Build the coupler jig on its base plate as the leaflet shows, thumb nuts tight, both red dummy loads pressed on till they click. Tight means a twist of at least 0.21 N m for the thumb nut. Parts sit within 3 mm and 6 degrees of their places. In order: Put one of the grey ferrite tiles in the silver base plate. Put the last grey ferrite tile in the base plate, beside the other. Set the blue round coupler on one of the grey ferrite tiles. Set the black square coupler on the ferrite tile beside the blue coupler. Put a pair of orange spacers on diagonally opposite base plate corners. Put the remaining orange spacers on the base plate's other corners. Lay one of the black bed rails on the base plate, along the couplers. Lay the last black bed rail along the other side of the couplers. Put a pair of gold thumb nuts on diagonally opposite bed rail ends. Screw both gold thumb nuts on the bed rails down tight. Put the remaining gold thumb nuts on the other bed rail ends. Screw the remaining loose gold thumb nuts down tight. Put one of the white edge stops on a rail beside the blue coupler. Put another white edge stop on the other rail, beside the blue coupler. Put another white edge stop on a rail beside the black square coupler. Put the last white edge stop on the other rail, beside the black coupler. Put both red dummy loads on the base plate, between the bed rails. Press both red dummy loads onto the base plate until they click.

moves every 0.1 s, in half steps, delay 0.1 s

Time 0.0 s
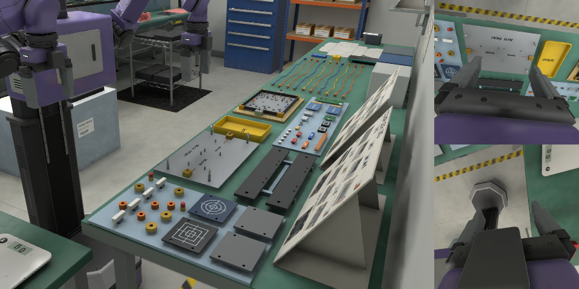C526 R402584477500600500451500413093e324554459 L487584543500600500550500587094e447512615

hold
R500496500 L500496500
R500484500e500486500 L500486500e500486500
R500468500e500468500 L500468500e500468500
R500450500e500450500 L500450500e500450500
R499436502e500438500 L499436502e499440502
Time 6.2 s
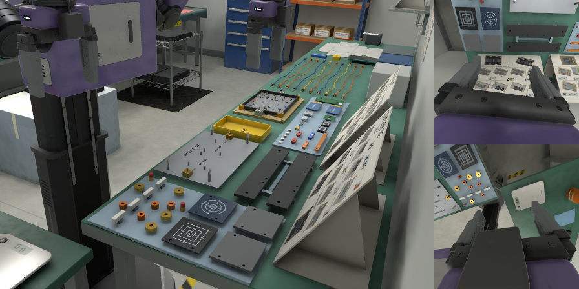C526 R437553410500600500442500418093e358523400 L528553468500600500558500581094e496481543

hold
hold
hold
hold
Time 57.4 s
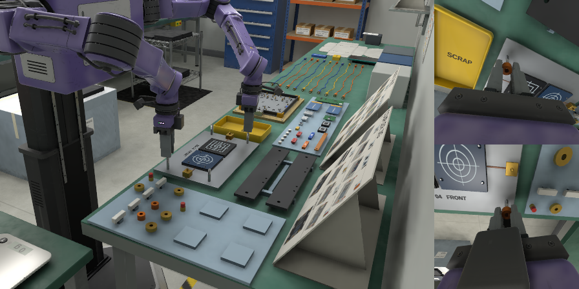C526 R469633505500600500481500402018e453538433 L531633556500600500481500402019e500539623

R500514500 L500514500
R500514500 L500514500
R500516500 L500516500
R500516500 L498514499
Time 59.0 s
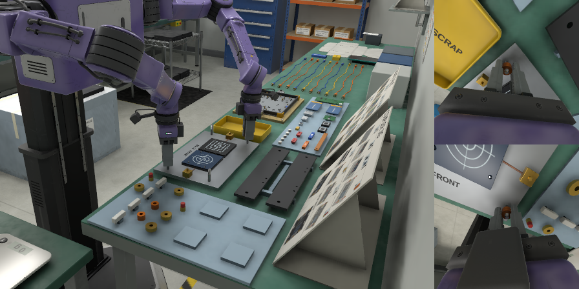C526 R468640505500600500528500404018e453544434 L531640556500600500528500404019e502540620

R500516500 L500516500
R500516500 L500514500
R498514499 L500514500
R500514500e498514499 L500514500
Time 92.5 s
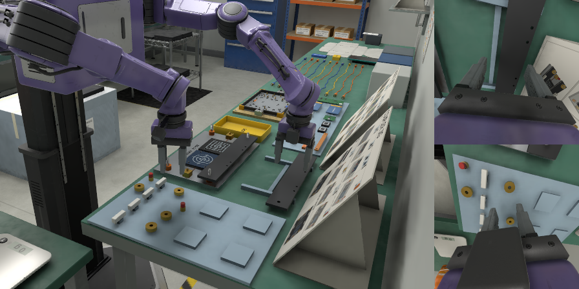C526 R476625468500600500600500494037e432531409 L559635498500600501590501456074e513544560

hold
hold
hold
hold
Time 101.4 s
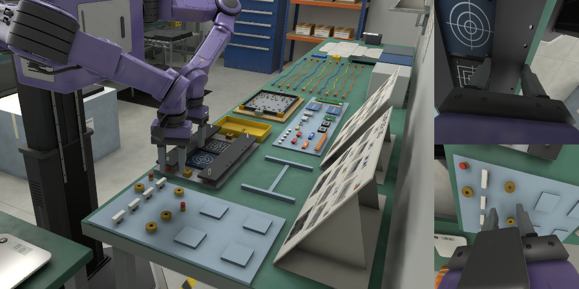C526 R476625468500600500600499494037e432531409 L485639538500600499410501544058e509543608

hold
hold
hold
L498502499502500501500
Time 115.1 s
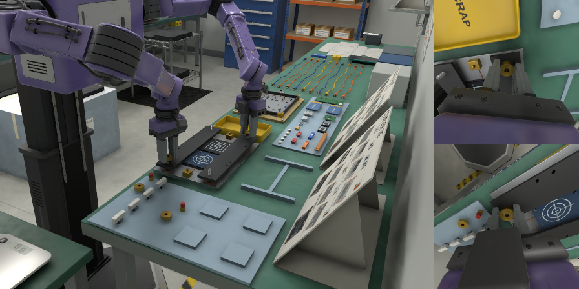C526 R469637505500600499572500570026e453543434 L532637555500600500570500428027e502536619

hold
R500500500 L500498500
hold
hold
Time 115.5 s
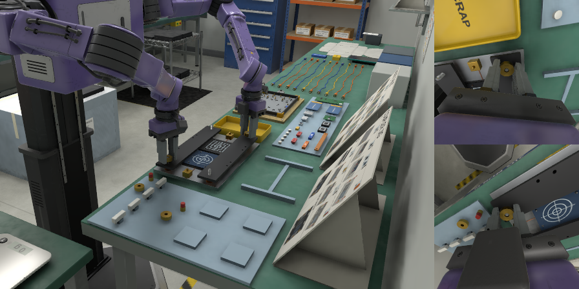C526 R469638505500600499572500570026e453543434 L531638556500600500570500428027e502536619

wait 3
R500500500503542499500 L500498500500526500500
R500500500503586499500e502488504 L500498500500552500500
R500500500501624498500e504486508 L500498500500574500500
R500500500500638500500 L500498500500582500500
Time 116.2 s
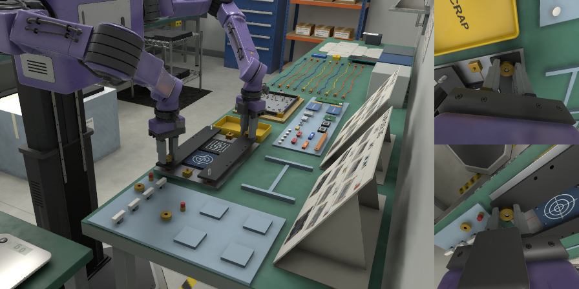C526 R469638505500600500587500550026e454541434 L531638556500600500558500419027e502536619

R500500500500642500500e506484509 L500498500500586500500
R500500500501642498500e504486508 L500498500500586500500
R500500500501642498500 L500498500500586500500
R500500500501642498500e503488507 L500498500500586500500
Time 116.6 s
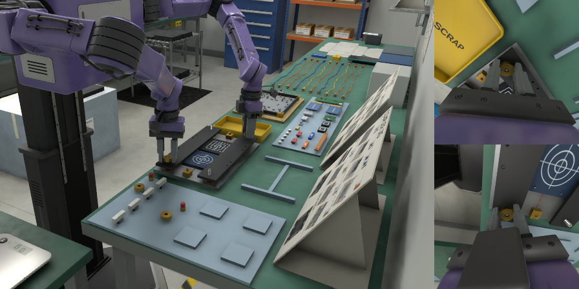C526 R469638505500600500597500476026e454539435 L531638556500600500516500401027e502537620

R500500500501642498500 L500498500500586500500
R500500500500644500500e505482511 L500498500500586500500
R500500500500644500500e503480509 L500498500500584500500e501504503
R500500500501644498500 L500498500500584500500
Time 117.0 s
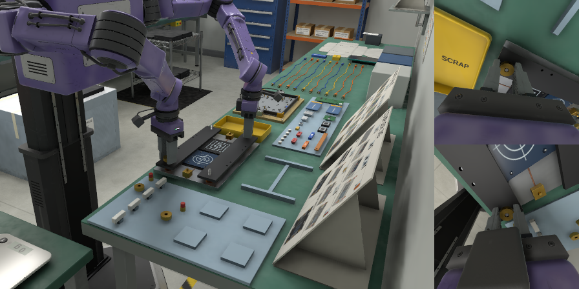C526 R469638505500600500553500415026e455536437 L531638556500600500470500405027e502537620

R500500500501644498500e503482509 L500498500500586500500
R500500500501642498500 L500498500500586500500
R500500500500642500500e504482512 L500498500500586500500
R500500500503642499500 L500498500500586500500
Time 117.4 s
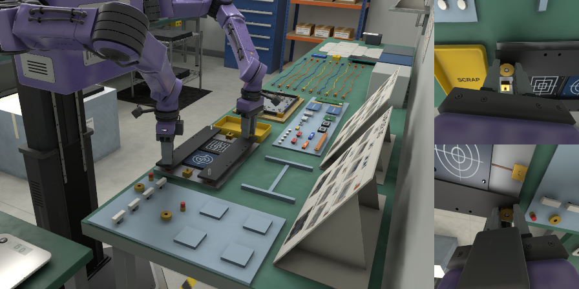C526 R469638505501600500478500402026e456533439 L531638556500600500430500428027e502538620

R500500500503644499500e503480514 L500498500500586500500
R500500500501638498510 L500498500500582500510
R500500500500602500508e502484511 L500498500500560500508
hold
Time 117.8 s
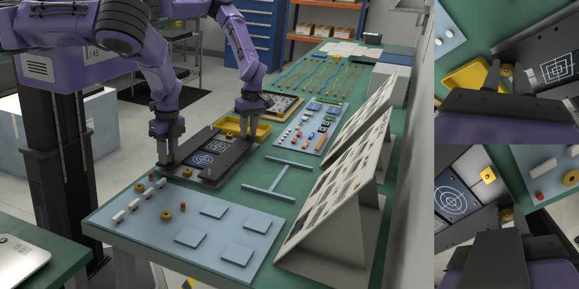C526 R469638505500600500417500444036e456529442 L532637556500600500406500466036e502538620

hold
R500500500500500500500 L500500500500496500500
R500500500500458500500 L500500500500456500500
R500500500500414500500e497516486 L500500500500414500500e502500501
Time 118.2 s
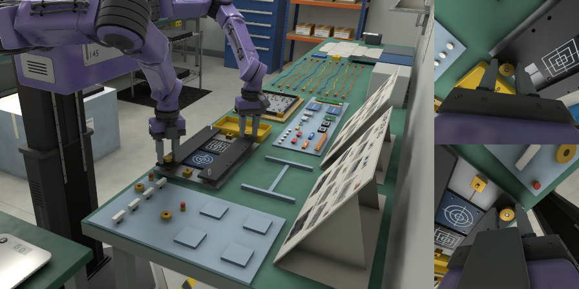C526 R469638505500600500409500459034e456529442 L532637556500600500403500475035e502538621

R500500500500378500500 L500500500500378500500
R498500499500362500500e494526477 L498500499500362500500
R498500499500356500500 L498500499500356500500
R498500499500356500500e495522482 L498500499500356500500
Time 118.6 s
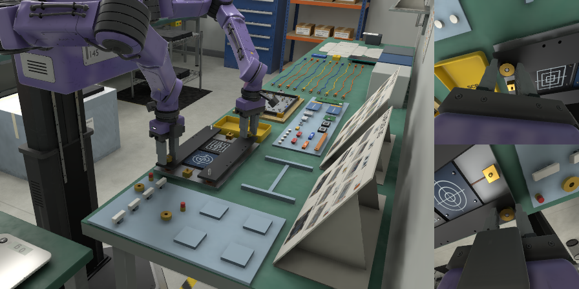C526 R469638505500600500442500418034e456531440 L532637556500600500429500430035e502538620

R500500500500354500500e496522485 L500498500500354500500e502494497
R499500502500356500500e496524488 L500498500500356500500
R500500500498354499500e495526487 L500500500500354500500
R500500500497356501500 L500500500500356500500
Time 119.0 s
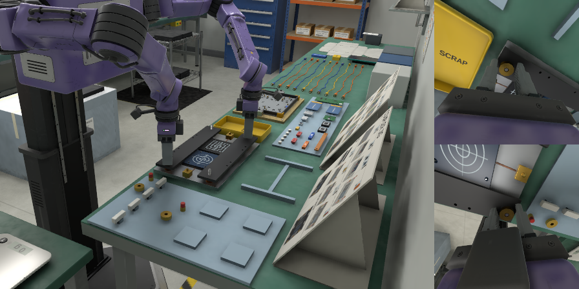C526 R469638505500600500526500404034e455536437 L532637556500600500509500400035e502537620

R500500500497354501500e497520491 L500500500500354500500
R499498502499356502500 L500498500500356500500
R500500500500356500500e495520489 L500500500500354500500
R500502500500356500500 L500500500500356500500
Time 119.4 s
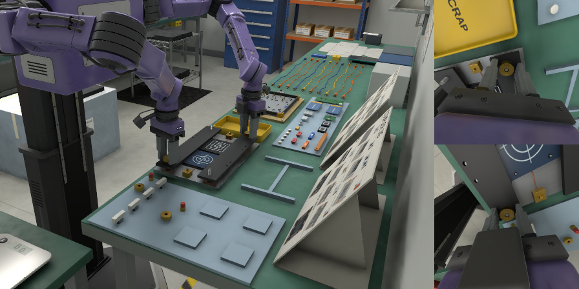C526 R469638506500600500587500451034e454538436 L532637556500600500577500436035e502536619

R500500500500354500500e495518489 L500500500500354500500e501496498
R500500500500354500500e496518492 L500500500500356500500
R500498500500354500500e494520488 L500500500500356500500
R498500499500356500500 L500500500500356500500
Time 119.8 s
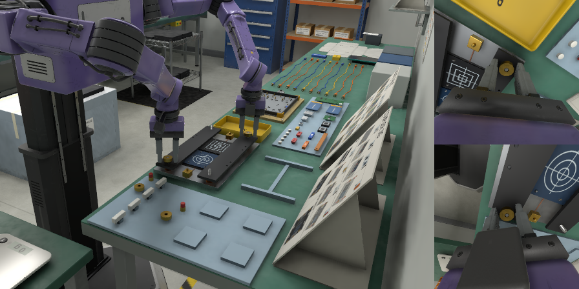C526 R469638506500600500596500527034e454541434 L532637556500600500600500509035e503535619

R500500500500356500500e494520491 L498498499500354500500
R500500500498356499500 L498500499500354500500
R500500500498354499500e496518492 L500500500500354500500e503492495
R500500500500354500500 L500500500500356500500
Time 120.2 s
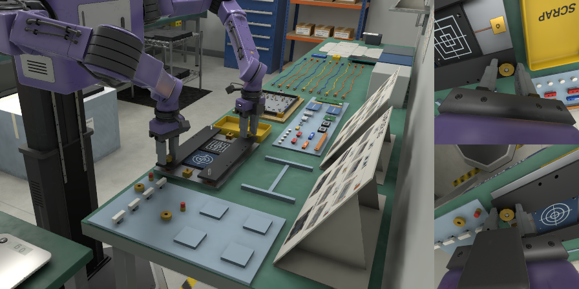C526 R469638505500600500550500587034e453544433 L531637555500600500564500577035e504533617

R500500500500354500500e495518494 L500500500500356500500
R500500500500356500500 L500500500498356499500
R500500500500356500500e493518493 L500500500498354499500e501492496
R500500500500362500500 L500498500498362499500
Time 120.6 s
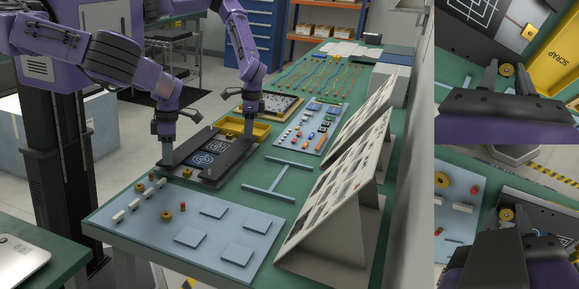C526 R469638506500600500473500596034e452546432 L532637556500600500491500600035e504531616

R500500500500398500500 L497500501499398502500
hold
L500500500
R498500499500494500478 L500500500500494500478
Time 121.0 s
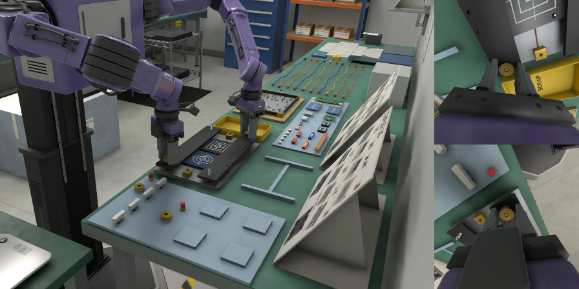C526 R469638506500600500428500569034e452547432 L531637556500600500441500581035e504531616

hold
hold
hold
R498500499500508500500 L500500500500508500500
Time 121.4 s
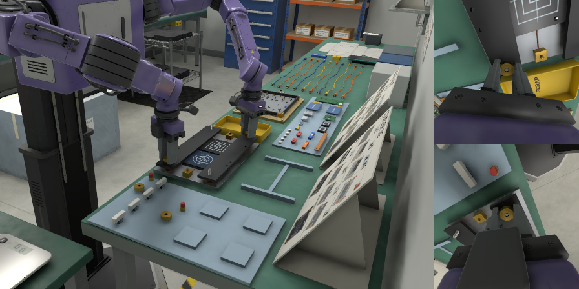C526 R469638505500600500427500569026e452547432 L532637556500600500440500580026e504530616

R498500499500544500500e501502503 L500500500500544500500
R498500499500586500500 L500500500500586500500e496510509
R498500499500622500500 L500500500500622500500
R498500499500638500500e504490505 L500500500500638500500
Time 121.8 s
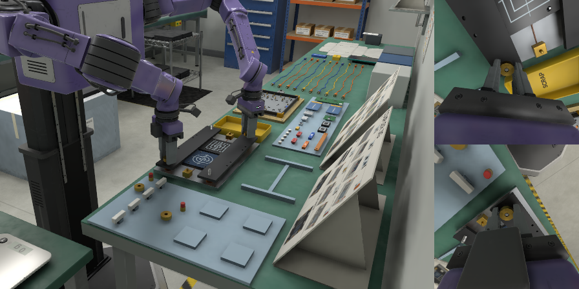C526 R469638505500600500454500589026e452546432 L532637556500600500471500596026e504532617

R497500501500644500500 L500500500500642500500
R497500501500646500500e505488506 L500500500501644498500e496512509
R497500501500646500500 L500500500500644500500
R497500501500646500500e504488505 L500500500500646500500
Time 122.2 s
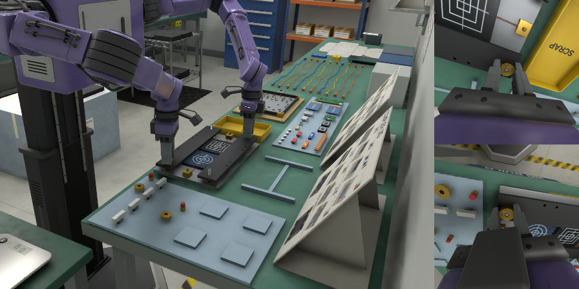C526 R469638505500600500530500596026e453544433 L532637556500600500546500589026e503533618

R497500501500646500500 L500500500500646500500
R499500502503646499500e504490505 L500500500500646500500e497510508
R499500502503648499500 L500500500500644500500
R499500502501648498500e504488508 L500500500500644500500
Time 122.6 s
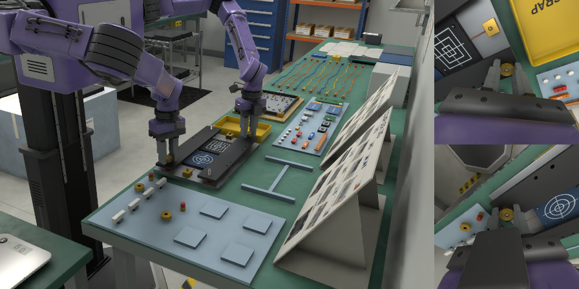C526 R469638505500600500588500547026e453542434 L531637556500600500595500530026e503535618

R499500502500646500500 L500500500500644500500
R499500502500646500500e504488508 L500500500500646500500
R499500502501646498500 L500500500500646500500
R499500502501646498500e504484508 L500500500500646500500
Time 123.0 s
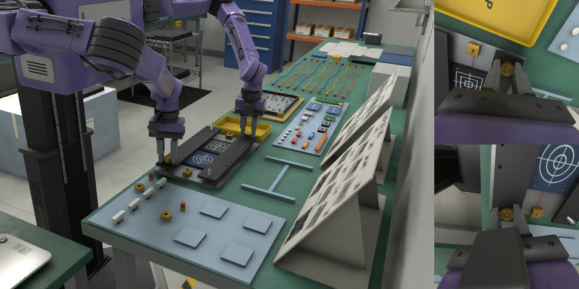C526 R469638505500600499595500470026e454539435 L531638556500600500589500454026e502536619

R499500502501646498500 L500500500500644500500e499504502
R499500502501644498500 L500500500500644500500
R502500501501644498500e505484513 L500500500500644500500
R502500501500644500500 L500500500500646500500e496510509
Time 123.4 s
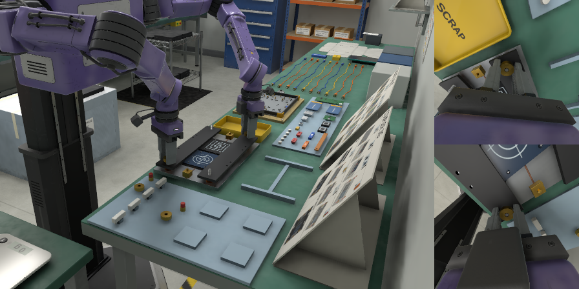C526 R468638505501600500555499416026e455537436 L531638556500600500539500408026e502536619

R502500501502646501500 L500500500500646500500
R500500500503646499500e504480515 L500500500500646500500
R500500500501646498500e504480512 L500500500500646500500
R500500500501644498500 L500500500500644500500
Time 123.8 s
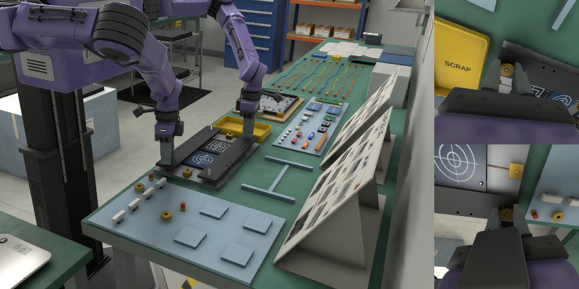C526 R468638505500600500479500402026e456534439 L531638556500600500463500407025e502538620

R500500500501644498500e502482511 L500500500500644500500
R500500500501638498500 L500500500500638500500
R501500498501602498500 L500500500500602500500
R501500498500560500500 L500500500500560500500
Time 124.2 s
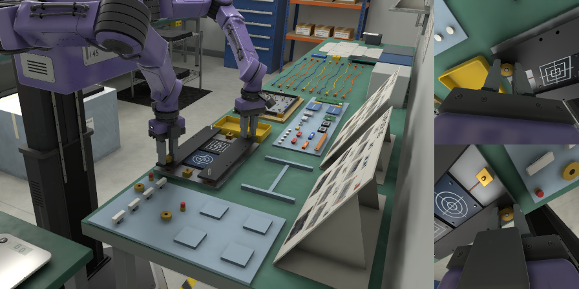C526 R469638506500600500414500450026e456530442 L531638556500600500406500466025e501539621

hold
hold
hold
hold
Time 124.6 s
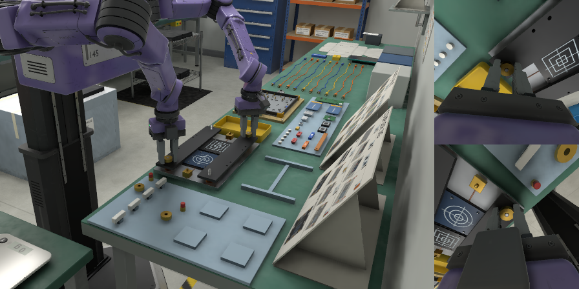C526 R469638506500600500409500459026e456530442 L531638556500600500403500476025e501539621

R501500498500500500510 L500500500500500500510
R501500498500500500508
R500500500
hold
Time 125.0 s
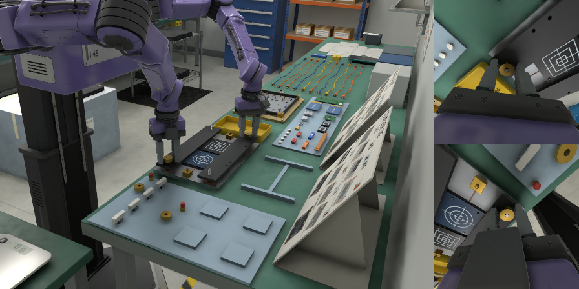C526 R469638505500600500409500459034e456530442 L532638556500600500403500476035e501539621

R499500502500476500500e499508494 L500500500500478500500
R499500502500434500500 L500500500500438500500
R500500500500394500500e497520483 L500500500500400500500
R498500499500368500500 L498500499500378500500
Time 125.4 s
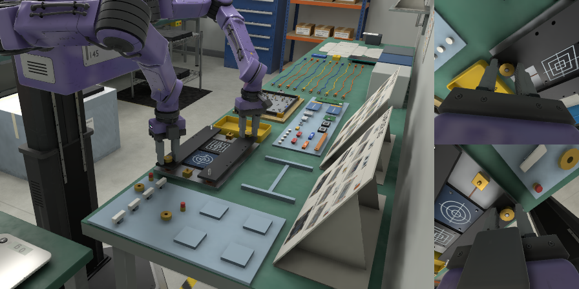C526 R469638506500600500422500437034e456531441 L532638556500600500412500453035e501539621

R498500499500358500500e495526479 L498498499500368500500
R498500499500356500500 L500500500500366500500
R500500500500356500500e494524484 L500498500500364500500e502498501
R500498500500356500500 L500500500500364500500
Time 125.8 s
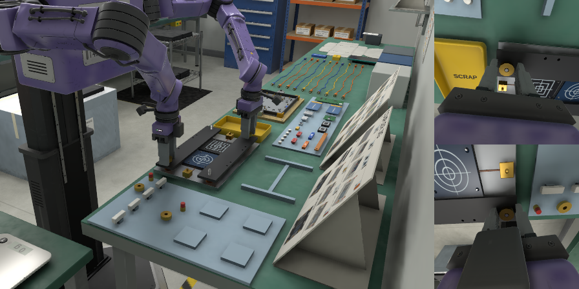C526 R469638505500600500478500402034e456534439 L531638556500600500456500410035e502538620

R500500500500356500500e495524487 L500500500500364500500
R500500500500354500500 L500500500500366500500
R500500500498354499500e496524488 L500500500500366500500
R499500502498354499500 L500498500500366500500e502492497
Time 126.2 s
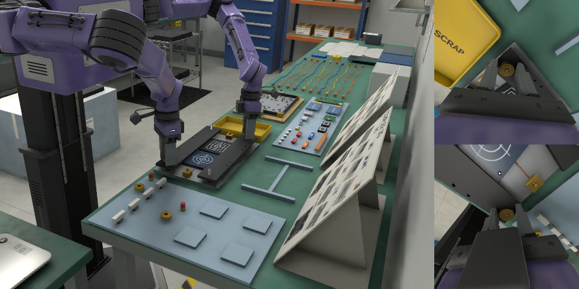C526 R469638505500600500561500421034e455537436 L532638556500600500536500407035e502537620

R500500500498356499500 L500500500500364500500
R500502500500356500500e496520492 L498502499500364500500
R500500500499356502500 L498500499500364500500
R500500500499354502500e496518492 L498498499500366500500e501494498
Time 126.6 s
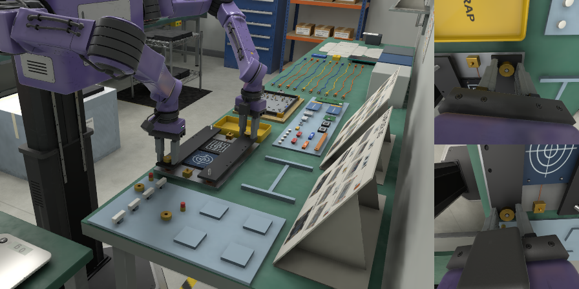C526 R469638505500600500599500487034e454540435 L532638556500600500589500455035e503536619

R500500500500354500500 L500498500500366500500
R500500500500354500500e494520488 L500500500500366500500
R500498500500356500500 L500500500500364500500
R500500500498356499500e496516492 L500500500500364500500e501494498
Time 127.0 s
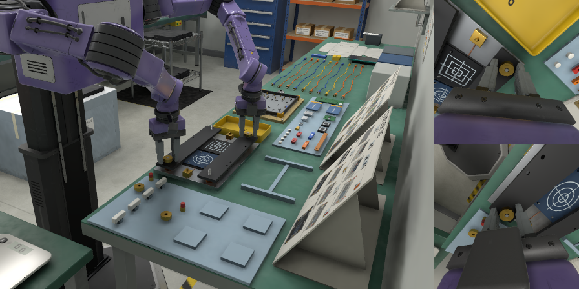C526 R469638506500600500579500562034e453543434 L531638556500600500597500525035e503534618

R500500500500356500500 L500500500500364500500
R500500500500356500500e494518491 L500500500500364500500
R500498500500356500500 L500500500500366500500
R498500499500354500500e494518491 L500500500500366500500e502492497
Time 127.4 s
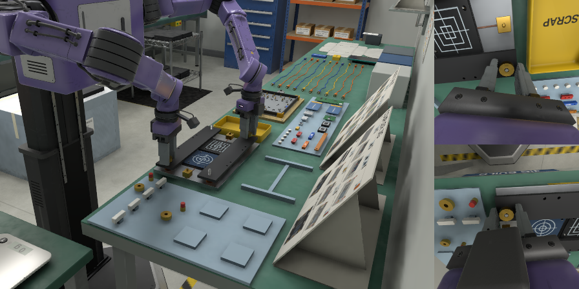C526 R469638505500600500513500599034e453545433 L532638556500600500554500584035e504533617

R498500499500354500500 L500498500500366500500
R500500500500354500500e492520490 L498500499500364500500
R500498500500356500500 L500500500500364500500e501492498
R500500500500356500500 L500500500498364499500
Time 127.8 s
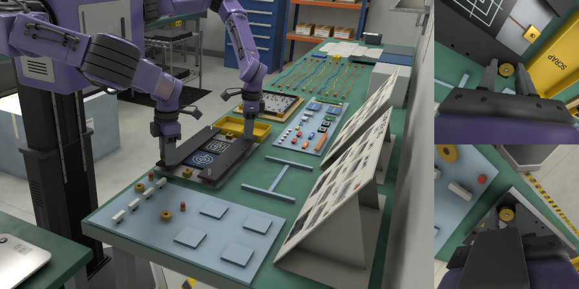C526 R469638505500600500438500579034e452547432 L532638556500600500485500599035e504532616

R500502500500356500500e497512498 L500500500500364500500
R500500500500354500500e495514494 L500500500500364500500
R500500500500378500500 L498500499500386500500
R500500500500420500500 L500498500500426500500
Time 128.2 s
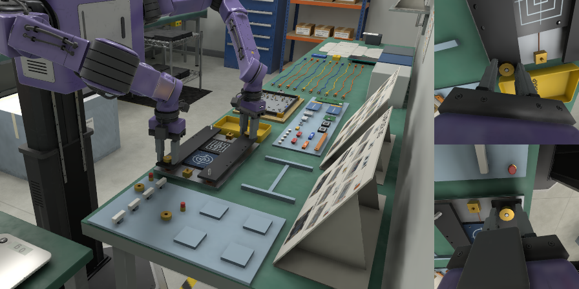C526 R469638505500600500402500522034e451549431 L532638556500600500428500570035e504531616

hold
R500500500
R500500500500498500478 L500500500500498500477
R500500500500500500500
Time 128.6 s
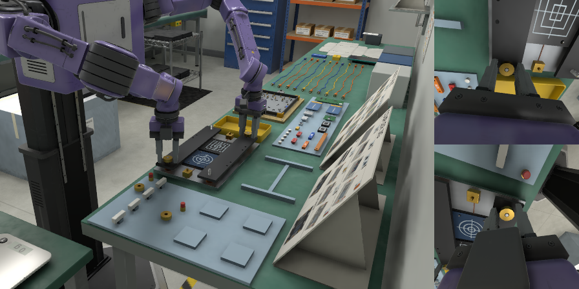C526 R469638505500600500400500497025e451550431 L532638556500600500414500551025e504530615

hold
hold
R500500500500524500500 L500500500500522500500
R500500500500564500500e502496501 L500500500500560500500
R500500500500606500500 L500500500500600500500
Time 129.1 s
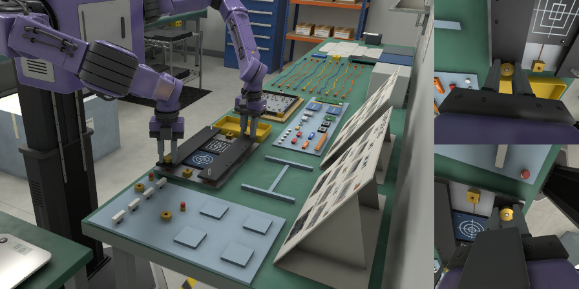C526 R469638505500600500400500507025e451549431 L532638556500600500419500559025e504530615

R500500500500632500500e503490502 L500500500500624500500e496514509
R500500500500642500500 L500500500500632500500
R498500499500644500500e503488502 L498500499500634500500
R498500499501644498500e504488505 L498500499500634500500
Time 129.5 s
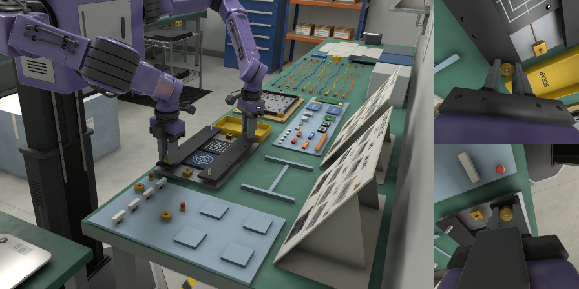C526 R469638505500600500430500572025e452547432 L532638556500600500474500597025e504532616

R498500499501644498500e502492501 L500500500500636500500
R498500499500646500500 L500500500500636500500
R497500501500646500500e504490505 L500500500500636500500
R497500501500646500500 L500500500500634500500e498510503
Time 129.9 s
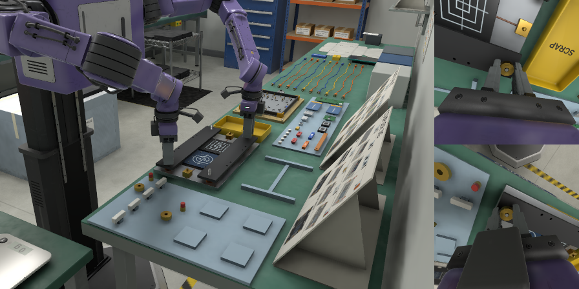C526 R469638505500600500501500600025e452545432 L532638556500600500546500589025e503533617

R497500501500644500500 L500502500500634500500
R497500501500644500500 L500502500500634500500
R499500502500644500500e505482506 L500502500500636500500e497510508
R499500502500646500500 L500502500500636500500
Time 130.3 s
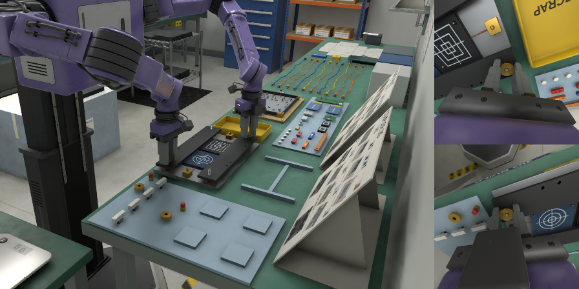C526 R469638505500600500571500570025e453543434 L532638555500600500593500536025e503534618

R499500502503646499500e502488504 L500502500500636500500
R499500502503646499500 L500502500500636500500
R499500502501644498500e502488504 L500502500500636500500
R499500502500644500500 L500502500500636500500e498508503
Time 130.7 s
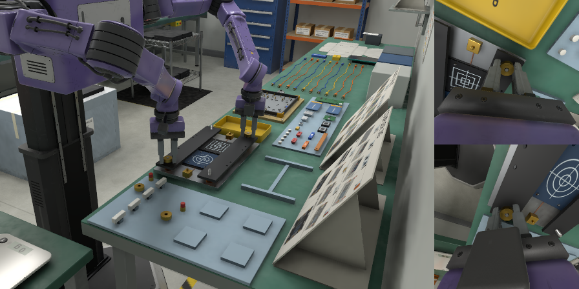C526 R469638505500600500600500508025e454541434 L531638555500600500596500473025e503535619

R499500502500644500500 L500502500500634500500
R499500502501646498500e504484508 L500502500500634500500
R499500502501646498500 L500502500500634500500
R501500503501646498500e503482509 L500502500500636500500e499506504
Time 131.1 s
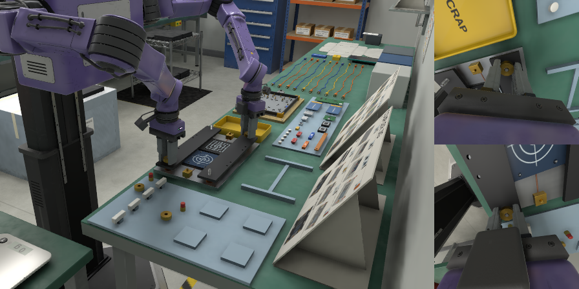C526 R468638505500600499577500436025e455539436 L531638555500600500554500416025e502536619

R502500501501644498500 L500502500500636500500
R502500501501644498500e503486509 L500502500500636500500
R502500501501644498500 L500502500500636500500
R500500500501646498500e503482509 L500502500500636500500
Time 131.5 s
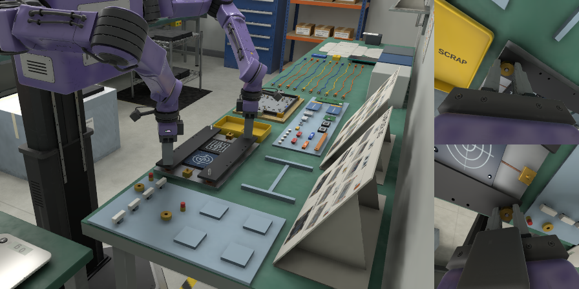C526 R468638505500600500499500400025e455535438 L531638556500600500474500403025e502538620

R500500500501646498500 L500502500500636500500e499508504
R500500500501646498500 L500502500500636500500
R500500500501646498500e505480518 L500502500500634500500
R500500500501622498500 L500502500500612500500
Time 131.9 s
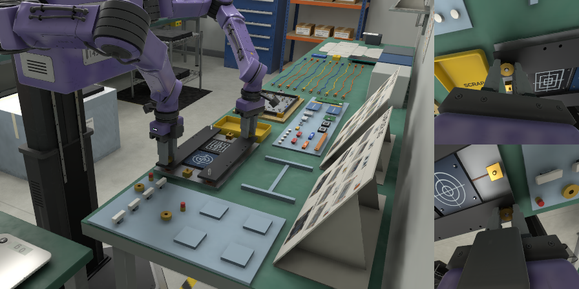C526 R468638506500600499428500430025e456532441 L531638556500600500416500446025e502539620

R501500498501580498500 L500502500500574500500
hold
hold
hold
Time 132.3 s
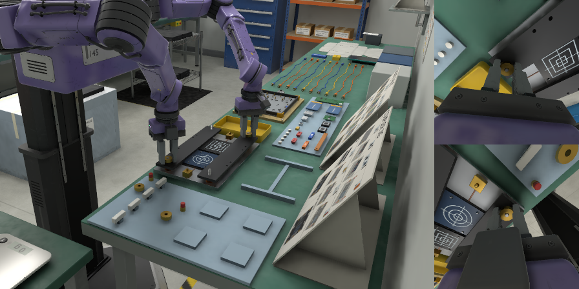C526 R469638506500600499409500459025e457530442 L531638556500600500403500475025e502539620

hold
R501500498500500500510 L500502500500500500510
hold
hold
